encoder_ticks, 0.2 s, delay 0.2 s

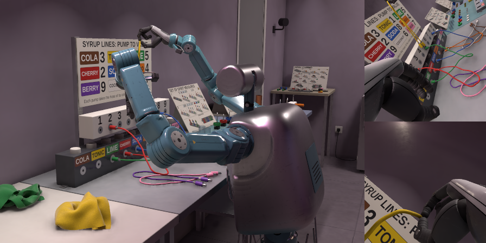R joints 124 22 -48 76 51 -48 24, 671 -70 534, 81 41 -42, 33 27 91, 0, tips 18 38 107, 20 52 108, 6 45 63. L joints 129 78 -58 93 126 -100 -17, 419 369 302, 9 -17 -98, -58 79 -19, 24, tips 15 -27 124, 24 -66 125, 6 -66 125. Torso joints 151. Base. Camera -338 1508 520, 44 -88 -18, -89 -45 0
3464,2303,1505,2915,2625,1504,2325,0,18,38,107,20,52,108,6,45,63,3519,2932,1390,3104,3484,910,1857,24,15,-27,124,24,-66,125,6,-66,125,151,0,0,2048

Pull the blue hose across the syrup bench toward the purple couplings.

3460,2304,1507,2918,2620,1509,2327,1,19,47,101,21,44,103,6,44,63,3518,2932,1390,3104,3484,910,1857,24,15,-28,124,24,-67,125,6,-67,125,151,0,0,2048
